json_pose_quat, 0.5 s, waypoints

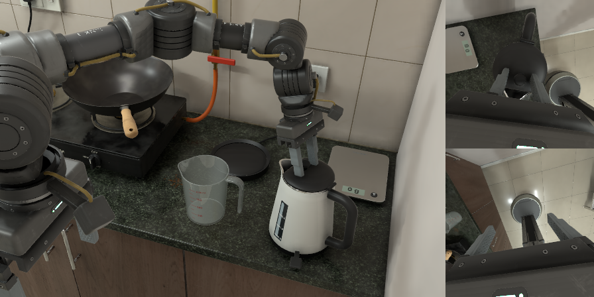R 386 29 471, 0 0 -100, 0 -100 0, 110. L 573 619 219, 26 -12 -96, -41 -91 0, 45. Camera 665 -226 893, -26 75 -60, 94 33 0
{"right": {"position": [0.386, 0.029, 0.471], "rotation": [0.000, -1.000, 0.000, 0.000], "gripper": 0.110}, "left": {"position": [0.573, 0.619, 0.219], "rotation": [0.032, 0.968, -0.206, 0.141], "gripper": 0.045}}

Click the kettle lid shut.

{"right": {"position": [0.386, 0.030, 0.471]}, "left": {"position": [0.588, 0.610, 0.244], "rotation": [-0.042, 0.972, -0.203, 0.113]}}
